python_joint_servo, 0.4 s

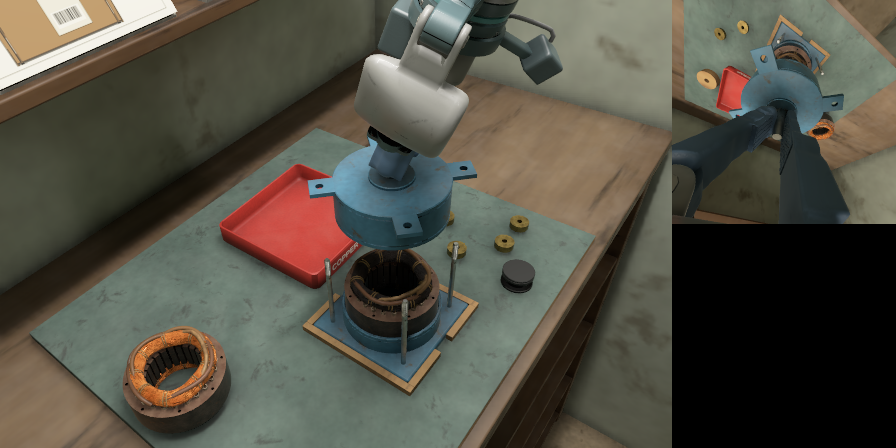R joints 30 12 117 14 33 -35, 499 -233 245, 34 -4 -94, 11 99 0, 11. Torso joints 248. Camera 412 180 545, 25 -71 -66, -96 -28 -6
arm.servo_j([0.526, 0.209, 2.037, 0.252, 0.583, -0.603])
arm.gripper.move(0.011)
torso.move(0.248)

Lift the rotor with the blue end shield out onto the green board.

arm.servo_j([0.618, 0.331, 1.852, 0.273, 0.660, -0.697])
arm.gripper.move(0.000)
